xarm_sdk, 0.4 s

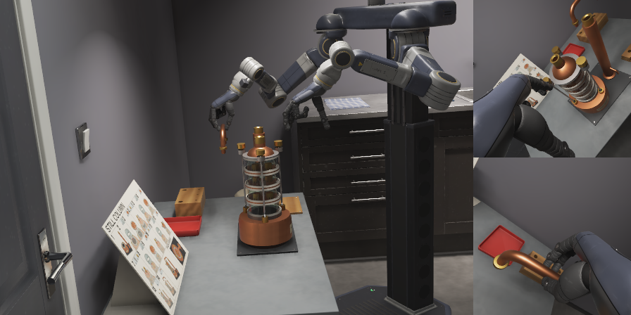R 575 -227 344, 4 -2 -100, 87 -49 4, 12, tips 15 33 123, 24 60 125, 6 60 124, -10 42 56, -22 42 51. L 514 229 401, 0 0 -100, -64 77 0, 96, tips 15 12 123, 24 -106 124, 6 -106 125, -10 -41 66, -21 -39 60. Base. Camera 1499 1659 753, -44 -86 -24, -88 47 -8
right.set_servo_cartesian([575.1, -227.5, 343.7, 177.7, 0.0, 60.4])
right.set_gripper_position(106)
right.move_thumb(14.8, 32.9, 123.3)
right.move_index(24.0, 59.6, 125.0)
right.move_middle(5.6, 60.1, 124.5)
right.move_ring(-10.4, 42.0, 56.4)
right.move_little(-21.9, 41.7, 51.2)
left.set_servo_cartesian([513.7, 228.6, 401.4, 179.9, -0.1, -140.2])
left.set_gripper_position(850)
left.move_thumb(15.4, 12.2, 123.1)
left.move_index(23.9, -106.4, 124.1)
left.move_middle(5.9, -105.9, 125.4)
left.move_ring(-10.3, -40.6, 65.9)
left.move_little(-21.2, -38.9, 59.7)
base.move(0.0, 0.0, 0.0)

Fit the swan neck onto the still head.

right.set_servo_cartesian([559.1, -140.0, 393.9, 178.1, 0.1, 60.5])
right.set_gripper_position(0)
right.move_thumb(17.4, 59.9, 112.3)
right.move_index(21.3, 45.0, 119.1)
right.move_middle(5.5, 47.9, 118.2)
right.move_ring(-10.2, 41.9, 56.5)
right.move_little(-21.4, 41.3, 51.5)
left.set_servo_cartesian([513.5, 228.7, 401.5, 180.0, 0.0, -140.2])
left.move_thumb(15.4, 12.1, 122.4)
left.move_index(23.9, -106.7, 123.7)
left.move_middle(5.9, -105.7, 125.3)
left.move_ring(-10.4, -40.6, 65.3)
left.move_little(-20.9, -39.2, 59.6)
base.move(0.1, 0.0, 0.0)
